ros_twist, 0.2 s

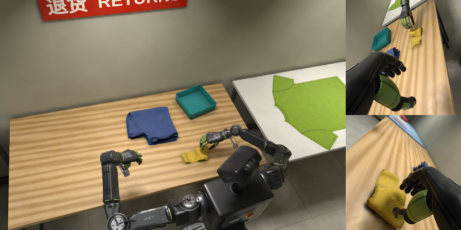R 463 -123 77, 8 30 -95, 24 92 31, 41, tips 15 19 125, 21 75 126, 4 74 125, -12 75 122, -28 77 109. L 385 375 262, 3 -8 -100, -34 93 -9, 59, tips 15 -10 125, 21 -84 125, 4 -84 125, -13 -85 121, -28 -87 110. Base. Camera -410 591 1673, 57 -30 -77, -38 -92 8

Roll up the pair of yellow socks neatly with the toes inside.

right_twist: {linear: {x: -0.008, y: -0.029, z: -0.010}, angular: {x: 0.00, y: 0.00, z: -0.04}}
right_gripper: {position: 0.040}
right_thumb: {thumb_x: 0.000, thumb_y: 0.000, thumb_z: 0.000}
right_index: {index_x: 0.000, index_y: 0.000, index_z: 0.000}
right_middle: {middle_x: 0.000, middle_y: 0.000, middle_z: 0.000}
right_ring: {ring_x: 0.000, ring_y: 0.000, ring_z: 0.000}
right_little: {little_x: 0.000, little_y: 0.000, little_z: 0.000}
left_twist: {linear: {x: -0.002, y: -0.001, z: 0.001}, angular: {x: 0.00, y: 0.00, z: 0.00}}
left_gripper: {position: 0.059}
left_thumb: {thumb_x: 0.000, thumb_y: 0.000, thumb_z: 0.000}
left_index: {index_x: 0.000, index_y: 0.000, index_z: 0.000}
left_middle: {middle_x: 0.000, middle_y: 0.000, middle_z: 0.000}
left_ring: {ring_x: 0.000, ring_y: 0.000, ring_z: 0.000}
left_little: {little_x: 0.000, little_y: 0.000, little_z: 0.000}
cmd_vel: {linear: {x: 0.000, y: 0.000}, angular: {z: 0.00}}
